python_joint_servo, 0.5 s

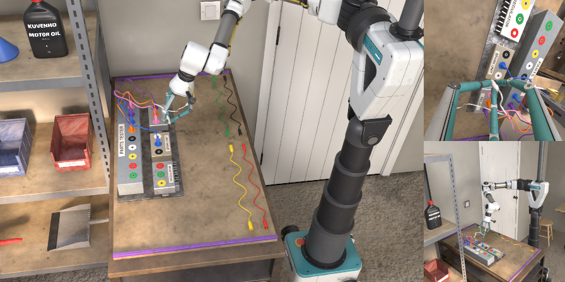R joints 91 49 -113 111 61 -65 84, 628 -236 135, 33 -7 -94, 92 -20 33, 9, tips 0 -13 197, 10 5 198, -9 4 198. Torso joints 542. Base. Camera 682 1005 1229, -12 -71 -70, -99 15 2
arm.servo_j([1.581, 0.854, -1.972, 1.936, 1.065, -1.141, 1.463])
arm.gripper.move(0.009)
arm.move_thumb(0.000, -0.013, 0.197)
arm.move_index(0.010, 0.005, 0.198)
arm.move_middle(-0.009, 0.004, 0.198)
torso.move(0.542)
base.move(0.000, 0.000, 0.000)

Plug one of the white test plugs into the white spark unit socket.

arm.servo_j([1.491, 0.846, -1.993, 1.827, 0.888, -0.943, 1.305])
arm.gripper.move(0.005)
arm.move_thumb(0.000, -0.004, 0.195)
arm.move_index(-0.010, -0.003, 0.190)
arm.move_middle(0.012, -0.003, 0.190)
torso.move(0.547)
